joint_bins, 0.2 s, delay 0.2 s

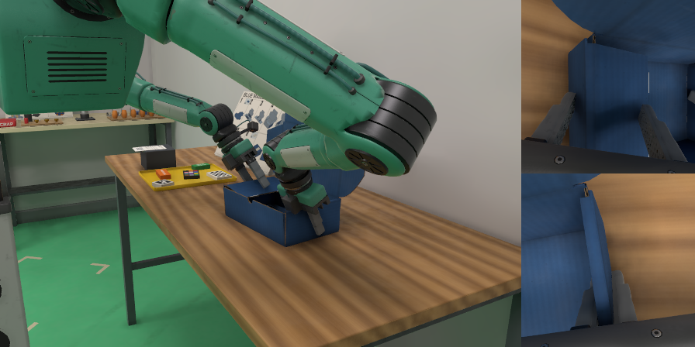R joints 52 36 -92 107 26 -71 82, 528 -127 25, 44 1 -90, 3 -100 1, 9. L joints 48 45 -83 111 42 -47 69, 523 101 71, 36 -44 -82, -15 -90 42, 68. Torso joints 756. Base. Camera -101 -846 392, 54 81 -25, 83 -55 0

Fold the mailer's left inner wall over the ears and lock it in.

128 128 128 128 128 128 128 15 128 117 125 127 111 97 140 125 128 128 128 128
